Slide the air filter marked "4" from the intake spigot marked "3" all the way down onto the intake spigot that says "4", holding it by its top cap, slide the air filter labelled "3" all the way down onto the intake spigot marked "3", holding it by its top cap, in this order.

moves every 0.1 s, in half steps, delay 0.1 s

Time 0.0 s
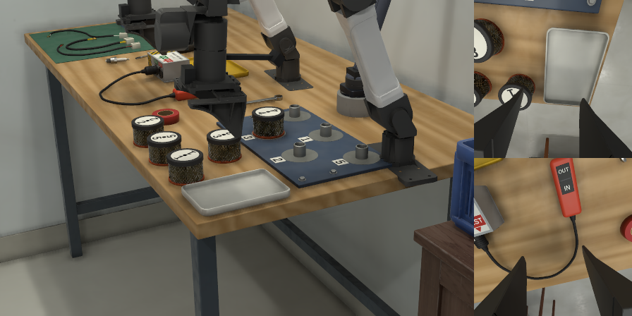C522 R447624729499600499531499405075 L493624588499600500532501405075

hold
L500500506498502500500
L501502514498506502500
L507504534496512502500
L516504559496520500500
L523506585496530500500
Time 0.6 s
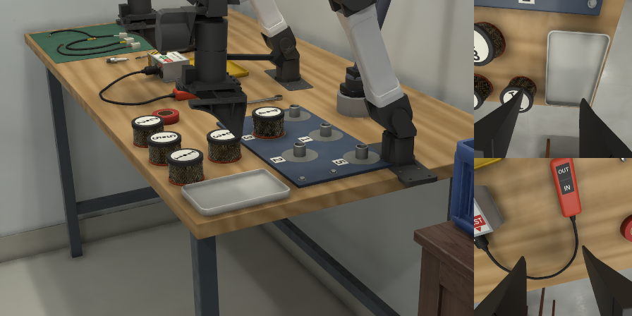C522 R447624729499600499531499405075 L494624591499600500530501404075

L530508605496538498500
L532508615496542498500
L532508617496544498500
L532510615496544498500
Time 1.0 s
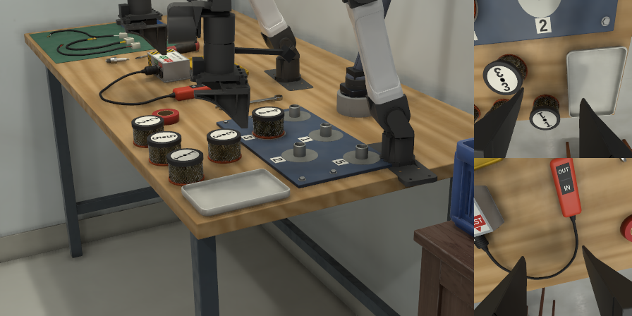C522 R447624729499600499531499405075 L499625605501600499511499401075

L532510611496544500500
L532510609496544498500
L530510607498544498500
L526512609498542500500
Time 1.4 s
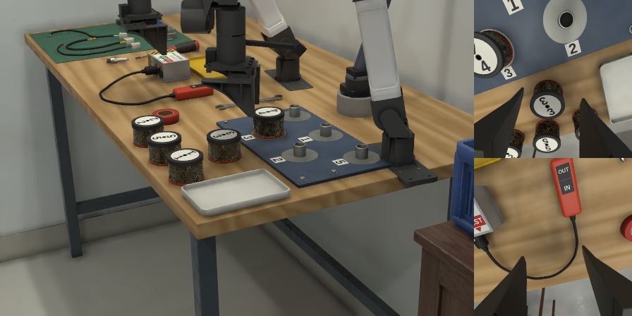C522 R447624729499600499531499405075 L504627624503600498485498401075

L522514611500542500500
L518518607502538502500
L513524594502532502500
L511526570502522502500
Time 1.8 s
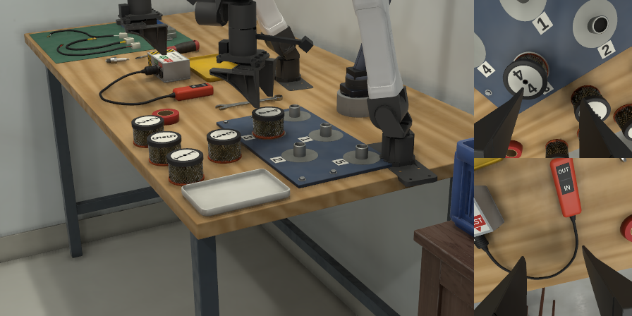C522 R447624729499600499531499405075 L509629640504600497462499408075

L512526542500512498500
L509520520
L506514508
L504508504500500498500
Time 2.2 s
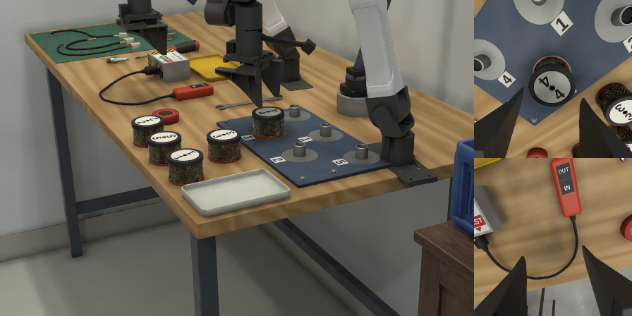C522 R447624729499600499531499405075 L511632649504600496452499413075

hold
hold
L496508504502498500500
L490516506506496502500
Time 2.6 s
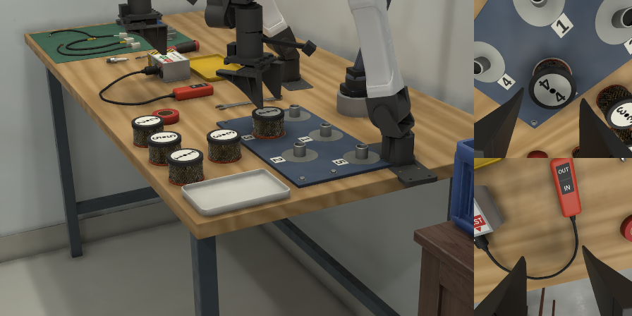C522 R447624729499600499531499405075 L512633649504600496451499413075

L492522506
L498526502504496500500
L502522502
L502516502502498498500
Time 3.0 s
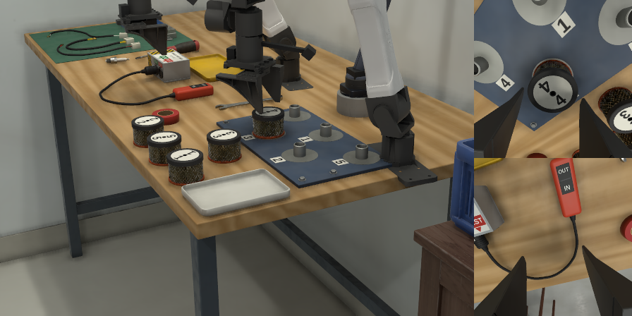C522 R447624729499600499531499405075 L512635649505600497452500412075

hold
hold
hold
L494508506502498502500
L490514508
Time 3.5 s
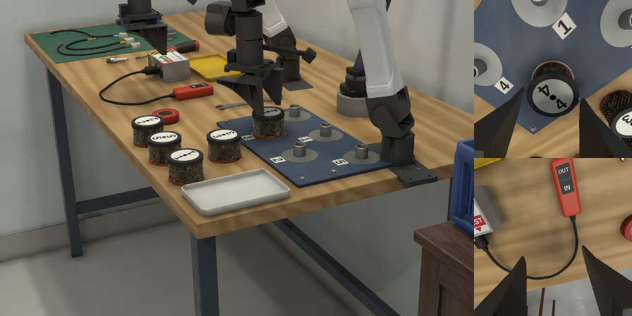C522 R447624729499600499531499405075 L512636649505600497452500412075

L488522508504498504500
L490526506
L496524504502498502500
L500520502500498500500
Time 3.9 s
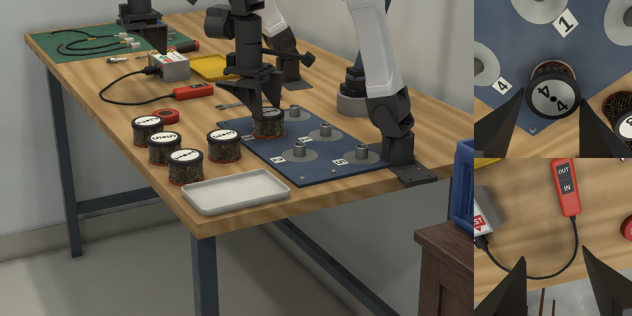C522 R447624729499600499531499405075 L511639649505600498453500412075

L502514502
hold
hold
L500504502502498500489
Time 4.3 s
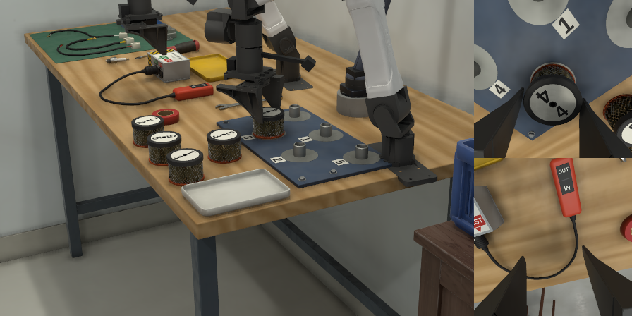C522 R447624729499600499531499405075 L512641649505600497452500412075

hold
hold
hold
hold
L498502502500498500493
